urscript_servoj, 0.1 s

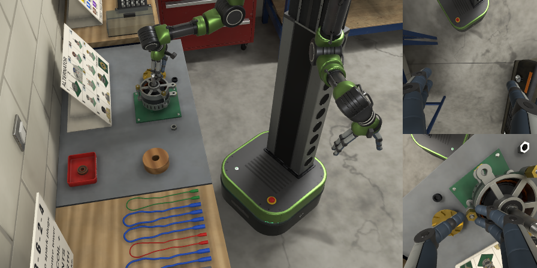R joints 20 3 87 -30 -114 -55, 402 -384 136, 4 2 -100, 88 48 5, 17, tips 0 -18 145, 12 18 146, -12 15 146. L joints 52 -14 124 -42 -106 -101, 198 481 256, 0 0 -100, -81 59 0, 126, tips 0 75 145, 12 -74 147, -12 -74 147. Torso joints 831. Base. Camera 1175 893 1439, -40 -52 -76, -77 63 -3
servoj([0.3463, 0.0451, 1.5266, -0.5161, -1.9841, -0.9562]) # right
rq_move(221) # right
set_thumb([0.000, -0.018, 0.145]) # right
set_index([0.012, 0.018, 0.146]) # right
set_middle([-0.012, 0.015, 0.146]) # right
servoj([0.8994, -0.2504, 2.1622, -0.7304, -1.8561, -1.7637]) # left
rq_move(0) # left
set_thumb([0.000, 0.075, 0.145]) # left
set_index([0.012, -0.074, 0.147]) # left
set_middle([-0.012, -0.074, 0.147]) # left
set_torso([0.831])
set_base([0.000, 0.000, 0.0000])

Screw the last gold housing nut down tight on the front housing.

servoj([0.3367, 0.0361, 1.5356, -0.5458, -1.9431, -1.0331]) # right
rq_move(215) # right
set_thumb([0.000, -0.019, 0.145]) # right
set_index([0.012, 0.019, 0.146]) # right
set_middle([-0.012, 0.018, 0.146]) # right
set_base([0.000, 0.000, -0.0003])
